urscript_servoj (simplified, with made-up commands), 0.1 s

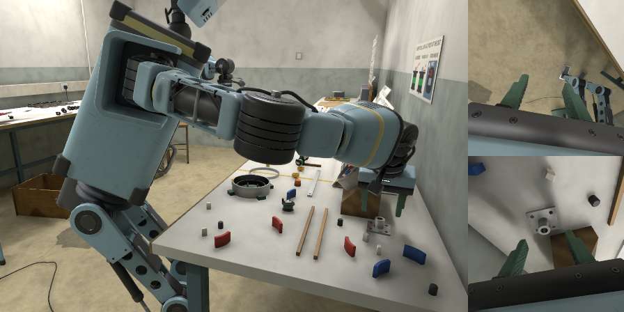R joints 101 53 -84 82 93 -64 147, 600 -309 56, 19 31 -93, -86 50 -1, 63. L joints 110 110 -79 136 -84 93 -146, 265 463 170, -1 0 -100, 12 -99 0, 58. Torso joints 414. Base. Camera 189 -965 385, 8 96 -28, 100 -8 0
right: servoj([1.7675, 0.9171, -1.4747, 1.4338, 1.6264, -1.1211, 2.5582])
right: rq_move(110)
left: servoj([1.9233, 1.9133, -1.3768, 2.3731, -1.4685, 1.6194, -2.5534])
left: rq_move(121)
set_torso([0.414])
set_base([0.000, 0.000, 0.0000])

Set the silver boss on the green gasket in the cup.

right: servoj([1.7248, 0.9092, -1.4721, 1.4117, 1.6226, -1.0791, 2.5437])
